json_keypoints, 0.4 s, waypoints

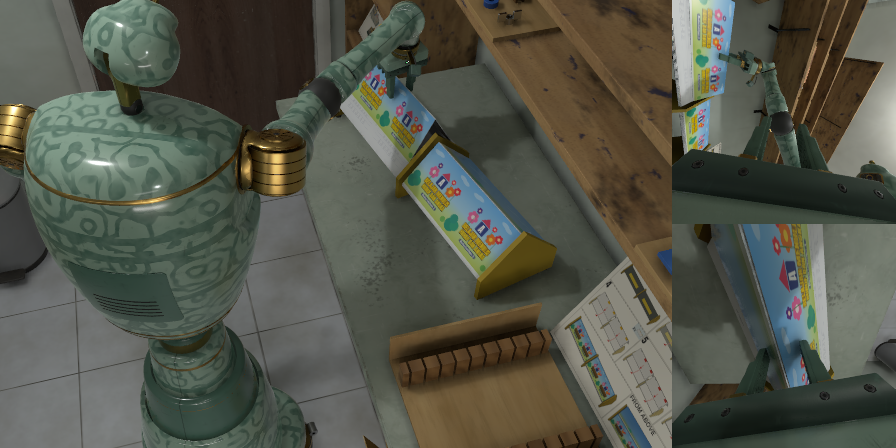R 593 -412 175, 8 4 -100, -59 81 -2, 43. L 380 -49 152, 29 -71 64, -23 60 77, 36. Base. Camera -908 -519 1357, 66 12 -74, 16 -99 -2
{"right": {"points": [583.4, -416.7, 294.1, 612.1, -437.4, 175.2, 574.6, -386.5, 174.1]}, "left": {"points": [345.0, 36.4, 74.9, 373.5, -32.0, 173.3, 386.5, -65.5, 130.3]}, "base": [0.0, 0.0, 0.000]}

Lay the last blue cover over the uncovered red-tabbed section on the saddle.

{"right": {"points": [584.1, -417.1, 288.4, 612.9, -437.9, 169.5, 575.4, -386.9, 168.3]}, "left": {"points": [345.5, 36.3, 75.0, 374.1, -32.2, 173.4, 387.1, -65.6, 130.4]}, "base": [0.1, 0.0, 0.000]}
